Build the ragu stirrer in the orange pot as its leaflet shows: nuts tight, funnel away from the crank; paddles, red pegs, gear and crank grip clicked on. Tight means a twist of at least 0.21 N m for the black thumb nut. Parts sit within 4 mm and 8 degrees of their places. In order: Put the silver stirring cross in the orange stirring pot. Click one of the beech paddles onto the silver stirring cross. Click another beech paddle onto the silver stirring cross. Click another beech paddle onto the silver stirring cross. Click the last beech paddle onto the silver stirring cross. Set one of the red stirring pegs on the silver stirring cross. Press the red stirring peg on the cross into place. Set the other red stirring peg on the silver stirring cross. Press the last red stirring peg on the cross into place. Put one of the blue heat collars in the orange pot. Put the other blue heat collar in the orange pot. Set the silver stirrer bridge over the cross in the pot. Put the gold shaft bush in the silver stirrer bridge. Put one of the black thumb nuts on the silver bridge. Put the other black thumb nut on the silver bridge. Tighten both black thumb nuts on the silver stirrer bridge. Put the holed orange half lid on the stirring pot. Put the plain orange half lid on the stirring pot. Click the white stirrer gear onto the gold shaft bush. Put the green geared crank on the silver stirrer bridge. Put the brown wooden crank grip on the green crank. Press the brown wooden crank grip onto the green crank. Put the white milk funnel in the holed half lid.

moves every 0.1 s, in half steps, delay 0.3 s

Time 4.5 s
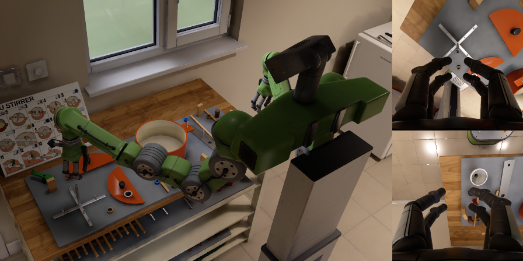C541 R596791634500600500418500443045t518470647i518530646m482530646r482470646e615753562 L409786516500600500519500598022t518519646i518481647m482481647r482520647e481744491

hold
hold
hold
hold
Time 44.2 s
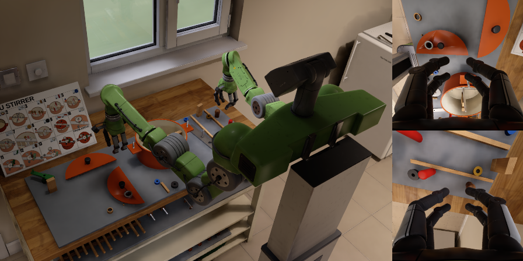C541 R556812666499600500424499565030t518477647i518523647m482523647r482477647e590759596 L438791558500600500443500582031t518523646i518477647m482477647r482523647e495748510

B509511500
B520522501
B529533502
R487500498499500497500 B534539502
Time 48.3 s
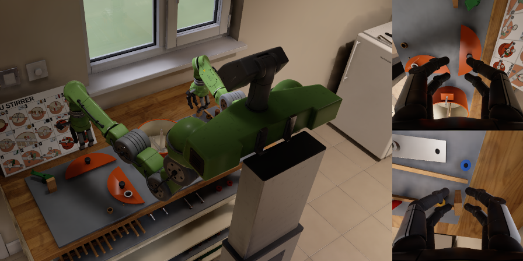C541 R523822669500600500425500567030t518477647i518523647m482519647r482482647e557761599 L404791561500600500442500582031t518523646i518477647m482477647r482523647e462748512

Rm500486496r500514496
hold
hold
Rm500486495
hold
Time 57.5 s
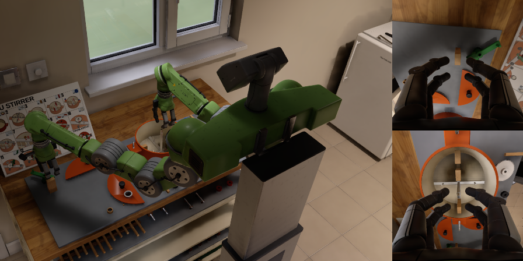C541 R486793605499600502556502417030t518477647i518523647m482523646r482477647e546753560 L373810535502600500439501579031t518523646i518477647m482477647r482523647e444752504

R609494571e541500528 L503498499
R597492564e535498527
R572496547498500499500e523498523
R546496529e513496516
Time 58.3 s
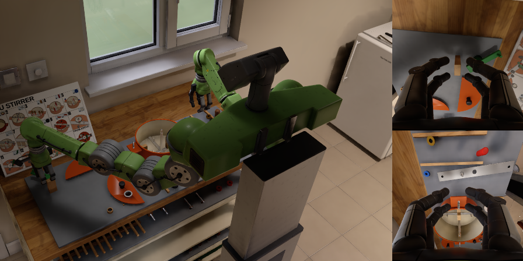C541 R523791631499600500556500417030t518477647i518523647m482523646r482477647e564752569 L370814533500600500439500579031t518523646i518477647m482477647r482523647e441752502

hold
hold
L506496499
L507496500
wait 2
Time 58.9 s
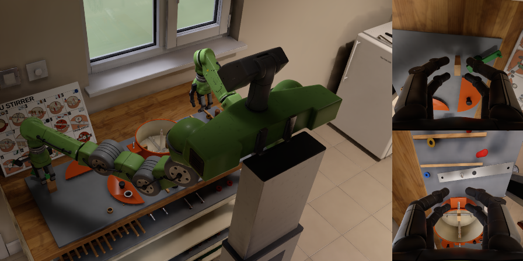C541 R523791631500600500556500417030t518477647i518523647m482523646r482477647e564752569 L370814533500600500439500579031t518523646i518477647m482477647r482523647e441752503

hold
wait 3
L501514498
L501532498
L501540498
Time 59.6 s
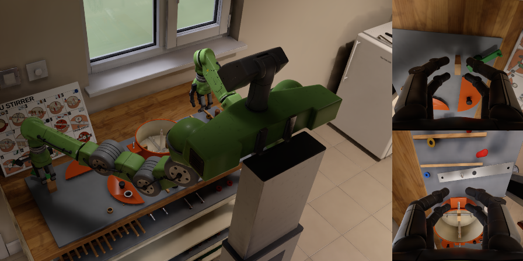C541 R523791631500600500556500417030t518477647i518523647m482523646r482477647e564752569 L370814533500600500439500579031t518523646i518477647m482477647r482523647e442753503

L501534498
L503518499
hold
hold
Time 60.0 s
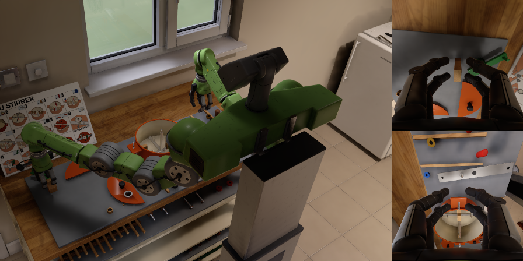C541 R523791631500600500556500417030t518477647i518523647m482523646r482477647e564752569 L370821533501600500439501579031t518523646i518477647m482477647r482523647e441755503

hold
L504498498m500508500r500492500
Lm500512500r500489500
Lm500512499r500488499
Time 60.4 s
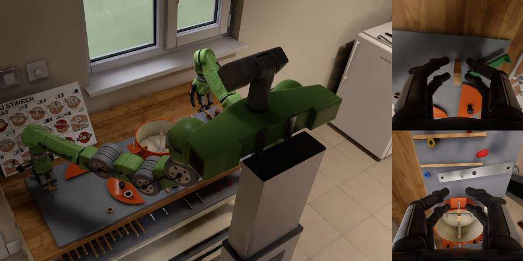C541 R523791631500600500556500417030t518477647i518523647m482523646r482477647e564752569 L370822533500600500439500579031t518523646i518477647m482477647r482523647e441756503

Lm500511498r500489498
Lm500514496r500487497
Lm500514496r500486497
hold
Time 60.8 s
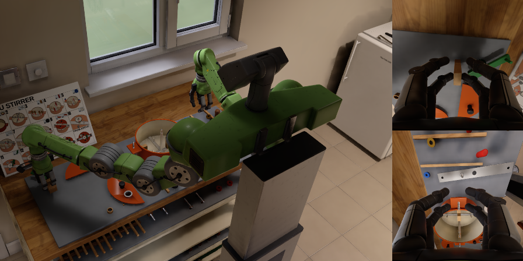C541 R523791631500600500556500417030t518477647i518523647m482523646r482477647e564752569 L370822533500600500439500579031t518523646i518477647m482486648r482514647e441756503

hold
Lm500514495
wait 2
L507484500
L514466505
L535452519499500502500
L561446535
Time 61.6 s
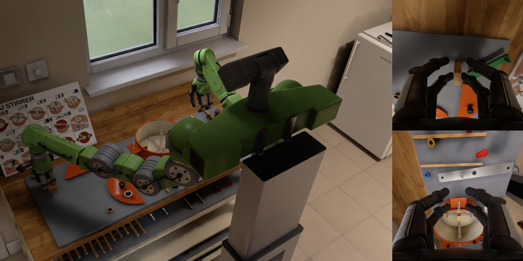C541 R523791631500600500556500417030t518477647i518523647m482523646r482477647e564752569 L370822533500600500439500579031t518523646i518477647m482487648r482514649e441756503

L588446551
L604446560
L612448563499502497500
L611448564
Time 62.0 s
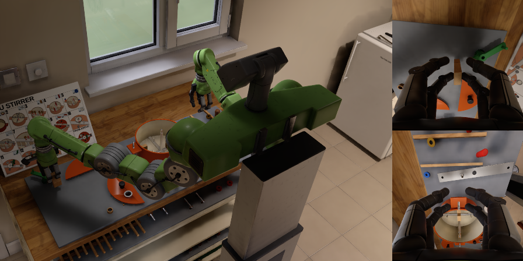C541 R523791631500600500556500417030t518477647i518523647m482523646r482477647e564752569 L377814537499600500439500579031t518523646i518477647m482487648r482514649e447757504

L608450565499502497500
L608450565
L611450564499502497500
L611448564
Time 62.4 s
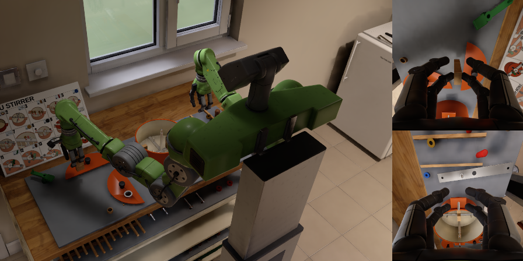C541 R523791631500600500556500417030t518477647i518523647m482523646r482477647e564752569 L399802551499600500439499580031t518523646i518477647m482487648r482514649e462758507

L611448565499502497500
L611452565
L613462566498502499500
L614476567
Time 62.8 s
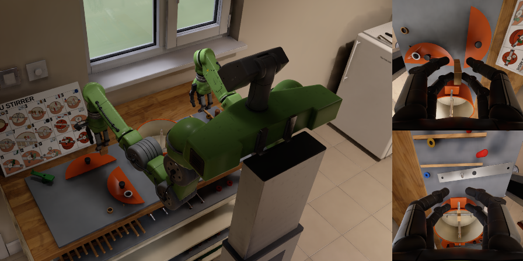C541 R523791631500600500556500417030t518477647i518523647m482523646r482477647e564752569 L422792565499600500440499580031t518523646i518477647m482487648r482514649e474753511

L614498567501502498500
L610520562501502498500
L595540553501502498500e535522527
L572556540e529522515
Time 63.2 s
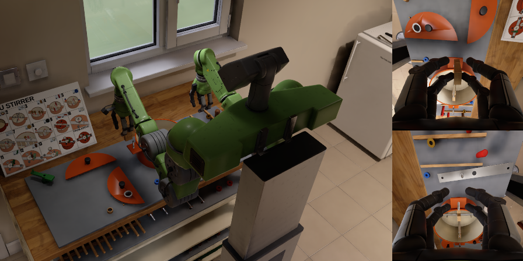C541 R523791631500600500556500417030t518477647i518523647m482523646r482477647e564752569 L446784579499600499441500581031t518523646i518477647m482487648r482514649e484748517

L543576522
L517586507
L503572499
L499548497
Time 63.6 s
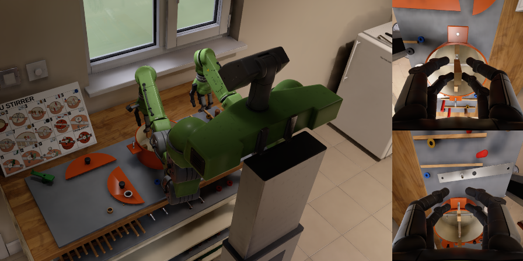C541 R524791631500600500556500417030t518477647i518523647m482523646r482477647e564752569 L467792592499600499442500582031t518523646i518477647m482487648r482514649e492752522

L498524496
hold
hold
hold
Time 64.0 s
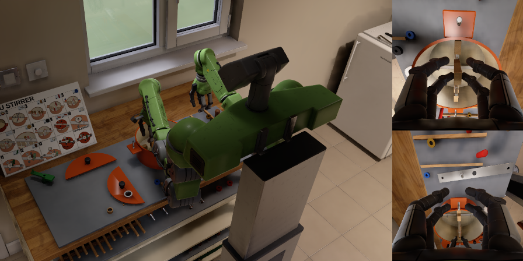C541 R523791631500600500556500417030t518477647i518523647m482523646r482477647e564752569 L469807593499600499442500582031t518523646i518477647m482487648r482514649e493762522

hold
hold
L499498497
L498498496
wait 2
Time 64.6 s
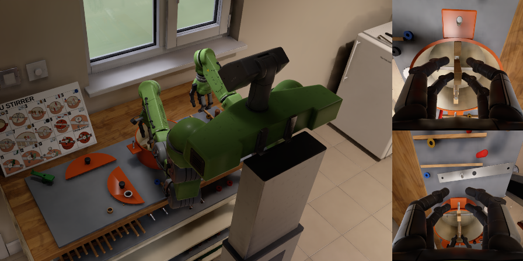C541 R524791631500600500556500417030t518477647i518523647m482523646r482477647e564752569 L469808593500600500442500582031t518523646i518477647m482487648r482514649e493763521

L499500497
hold
hold
hold
hold
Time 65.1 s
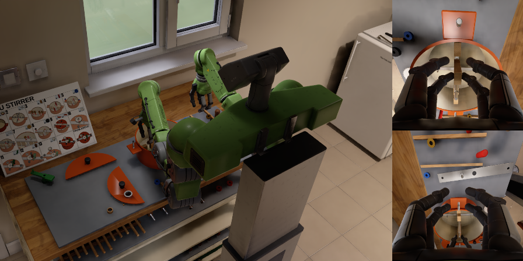C541 R524791631500600500556500417030t518477647i518523647m482523646r482477647e564752569 L468808593500600500442500582031t518523646i518477647m482487648r482514649e493763521

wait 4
L502510497503500502500
L503520495507502505500
L505524493507502505500
L502522494
L501526496
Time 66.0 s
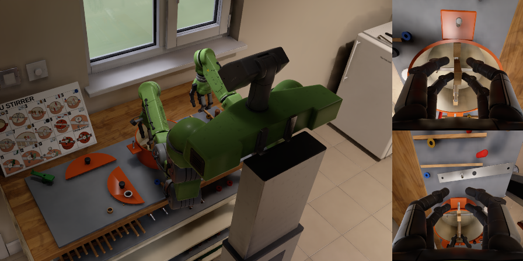C541 R524791631500600500556500417030t518477647i518523647m482523646r482477647e564752569 L468810593498600501443498582031t518523646i518477647m482487648r482514649e493765521

L501528498
L500524500
L499518497
L501514496
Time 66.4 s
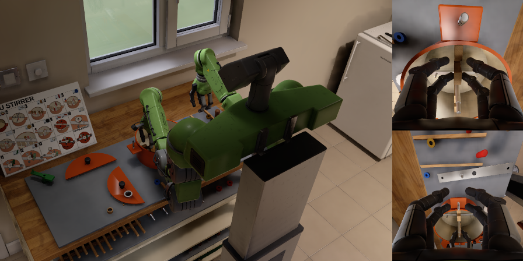C541 R524791631500600500556500417030t518477647i518523647m482523646r482477647e564752569 L469816592497600504443495582031t518523646i518477647m482487648r482514649e494770518

L501512496
hold
L501508498
hold
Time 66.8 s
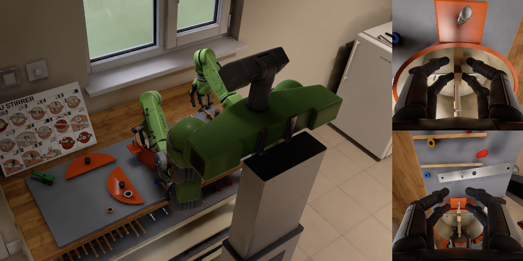C541 R524791631500600500556500417030t518477647i518523647m482523646r482477647e564752569 L469819592497600504443495582031t518523646i518477647m482487648r482514649e494772518

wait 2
L499500497
L498496499
L498496499
hold
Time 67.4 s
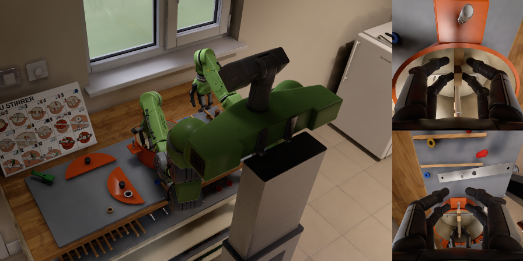C541 R524791631500600500556500417030t518477647i518523647m482523646r482477647e564752569 L469820592497600504443495582031t518523646i518477647m482487648r482514649e494772518

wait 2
Lm500489500r500511500
Lm500491499
Lm500492498r500510499
Lm500493499
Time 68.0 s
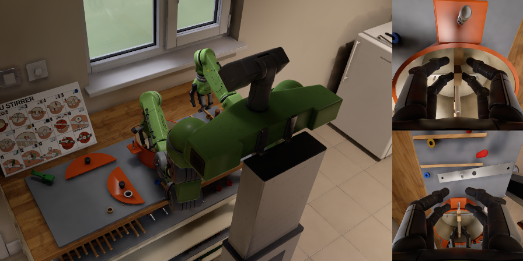C541 R524791631500600500556500417030t518477647i518523647m482523646r482477647e564752569 L468819592497600504443495582031t518523646i518477647m482487648r482514649e494772518

Lm500497500r500501499
Lm500499500r500499499
hold
Lr500499499
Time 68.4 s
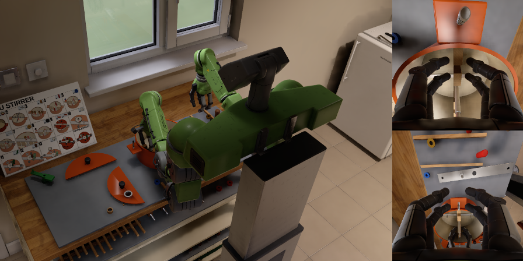C541 R524791631500600500556500417030t518477647i518523647m482523646r482477647e564752569 L468819592497600504443495582031t518523646i518477647m482477647r482524648e494772518

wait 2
R512504501500504500500t500498500i500502500m500502500r500498499 L501480498
R527510504500512500500 L499458497
R550520512500524500500i500502500 L495430494
R572530518500536500500r500499500 L484410484
R591538524500544500500 L455412467498500499500
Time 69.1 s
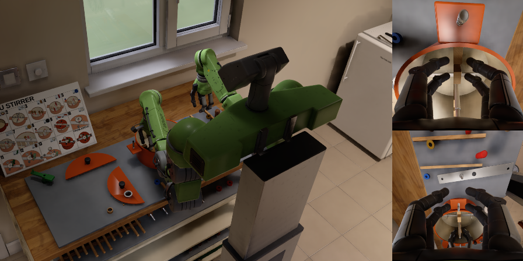C541 R525792632500600500554500416031t518476647i518524647m482524646r482477647e564752569 L468816593497600504443495582031t518523646i518477647m482477647r482523647e494771518

R603544527501550498500 L424430445497500498500
R606546529501554498500 L401452429495500497500
R604546528501554498500 L388470420
R592542525501546498500 L388480420496500499500
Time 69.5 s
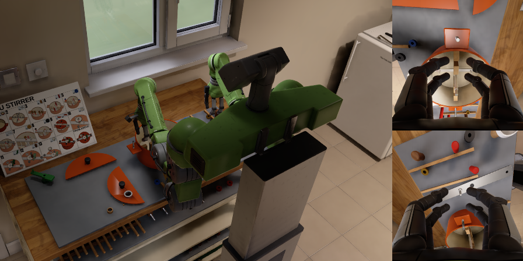C541 R542799637499600500529500404034t518475647i518525647m482525646r482475646e571758569 L461799588497600504443495582031t518523646i518477647m482477647r482523647e492762518

R576540521500538500500 L397484427494500498500
R551534514500526500500 L424486445
R527526507501514498500 L453490465
R512512501 L479496481
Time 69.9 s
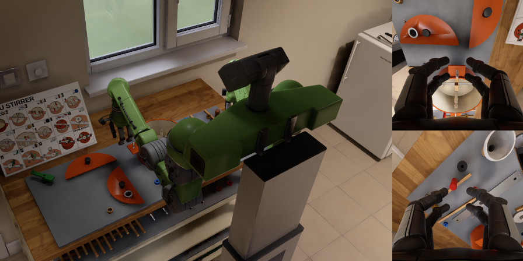C541 R563809643500600500492500400034t518475647i518525647m482525646r482475646e579767570 L438793571499600501443498582031t518523646i518477647m482477647r482523647e483755511

R504502498 L494498491
hold
hold
hold
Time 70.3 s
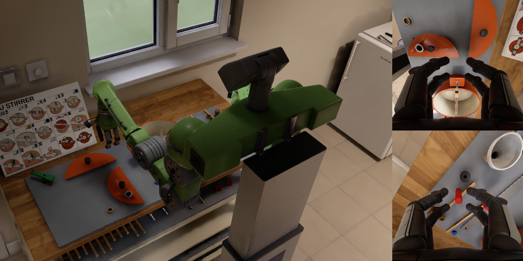C541 R568814645500600500482500402034t518475647i518525647m482525646r482475646e582771571 L429791565500600500443500582031t518523646i518477647m482477647r482523647e478751509

hold
R498498496
R498498496 L503500499
hold
R499500497
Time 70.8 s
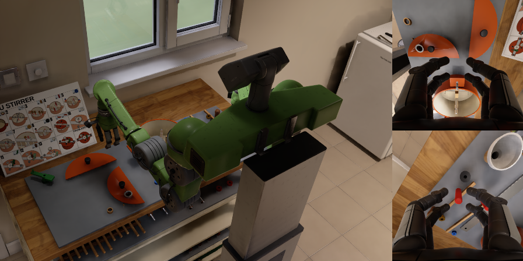C541 R568814645500600500482500402034t518475647i518525647m482525646r482475646e582771571 L429791565499600500443500582031t518523646i518477647m482477647r482523647e478751509

hold
hold
hold
hold
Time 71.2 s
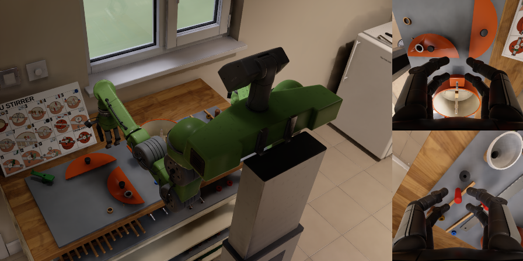C541 R568814644500600500482500402034t518475647i518525647m482525646r482475646e582771571 L429791565499600500443500582031t518523646i518477647m482477647r482523647e478751509

hold
R499516497
R501534496
R502540497
R501534498
R501520498
hold
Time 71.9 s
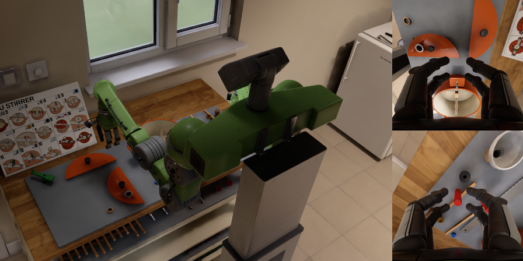C541 R568818644500600500482500402034t518475647i518525647m482525646r482475646e582774570 L429791565499600500443500582031t518523646i518477647m482477647r482523647e478751509

hold
hold
Rm500491502r500509502
hold
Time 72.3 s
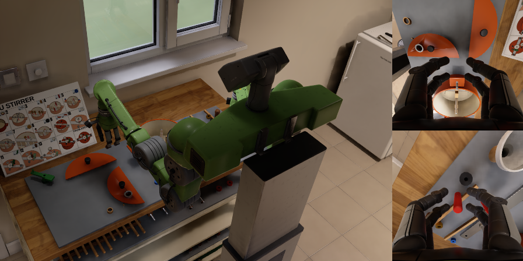C541 R568823644500600500482500402034t518475647i518525647m482525646r482475646e582777570 L429791565499600500443500582031t518523646i518477647m482477647r482523647e478751509

Rm500490501r500510501
Rm500489498r500511498
Rm500489498r500511498
Rm500485496r500515496
Rm500486496
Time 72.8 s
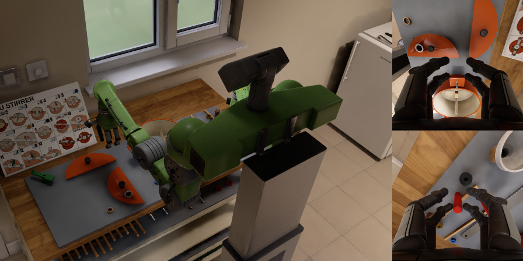C541 R568823644500600500482500402034t518475647i518525647m482517648r482483648e582777570 L429792565499600500443500582031t518523646i518477647m482477647r482523647e478751509

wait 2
R499482497
R494462498500502500500
R472446495500506500500
R445440491500512500500
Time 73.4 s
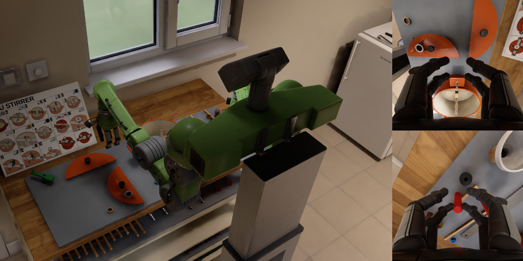C541 R568822644500600500482500402034t518475647i518525647m482515649r482485649e582777570 L429792565499600500443500582031t518523646i518477647m482477647r482523647e478751509

R413442486500520500500
R387446480500526500500
R373446476499528502500
R372446470499528502500
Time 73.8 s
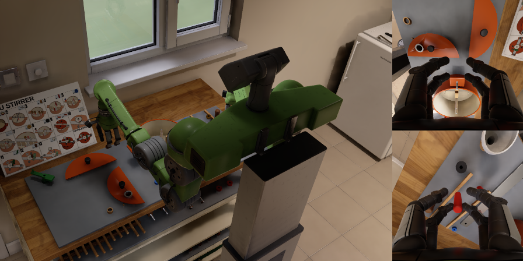C541 R560811643500600501476501403034t518475647i518525647m482515649r482485649e580771571 L430791565499600500443500582031t518523646i518477647m482477647r482523647e478751509

R376448465500528500500
R378450462500530500500
R375456455501530503500
R374466450501530503500
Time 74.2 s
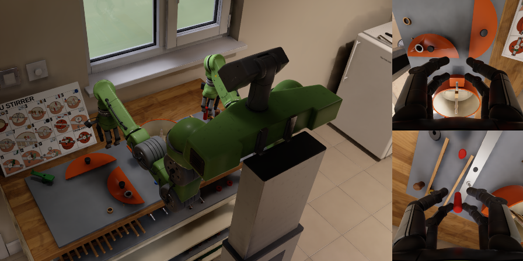C541 R532800638501600500456500410034t518475647i518525647m482515649r482485649e568764573 L429792565499600500443500582031t518523646i518477647m482477647r482523647e478751509

R376478444501530503500
R378488440499532502500
R381496437499530502500
R391502437501528503500
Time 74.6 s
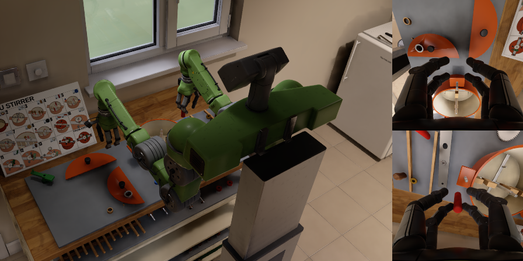C541 R505791628501600500436501423034t518475647i518525647m482515649r482485649e554757574 L429792565499600500443500582031t518523646i518477647m482477647r482523647e478751509

R417514448501522503500
R446532462501514503500
R474564482501508503500
R495588494
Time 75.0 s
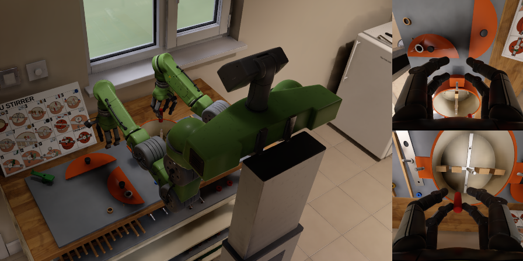C541 R479791615501600500421501439034t518475647i518525647m482515649r482485649e538756571 L429792565499600500443500582031t518523646i518477647m482477647r482523647e478751509

R504580501
R506554502
R506524502
R506506499
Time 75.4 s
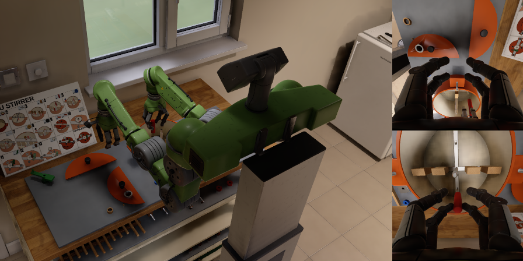C541 R473806611501600500418501443034t518475647i518525647m482515649r482485649e533766569 L429792565499600500443500582031t518523646i518477647m482477647r482523647e478752509

Re512464494
hold
Re511462495
Re511462495
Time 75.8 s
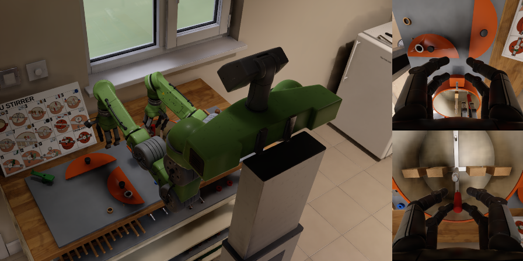C541 R474811611500600500418500443034t518475647i518525647m482515649r482485649e534771569 L429792565499600500443500582031t518523646i518477647m482477647r482523647e478751509

R504498501
R507498500
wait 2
Re511462495
Re511462495
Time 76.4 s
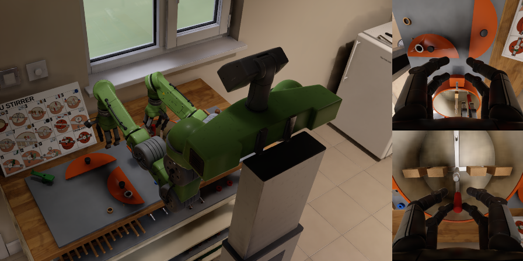C541 R474811611500600500418500443034t518475647i518525647m482515649r482485649e534771569 L429792565499600500443500582031t518523646i518477647m482477647r482523647e478751509

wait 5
R503506499
R503516499
R503520499
R501520498
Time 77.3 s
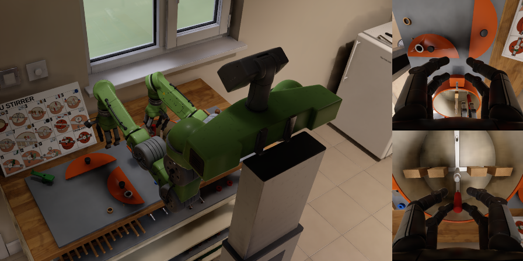C541 R474811611500600500418500443034t518475647i518525647m482515649r482485649e535771569 L429792565499600500443500582031t518523646i518477647m482477647r482523647e478751509

R501520498
R504522498
R504524498
R504522501
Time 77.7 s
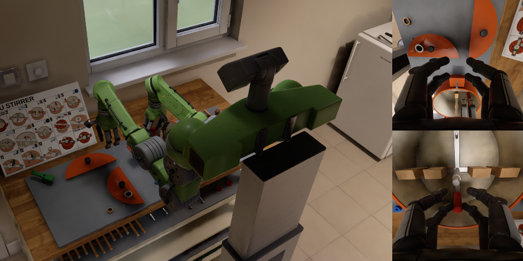C541 R474816612500600500418500443034t518475647i518525647m482515649r482485649e535773569 L429792565499600500443500582031t518523646i518477647m482477647r482523647e478751509

R506522499
R504520498
hold
R504504498
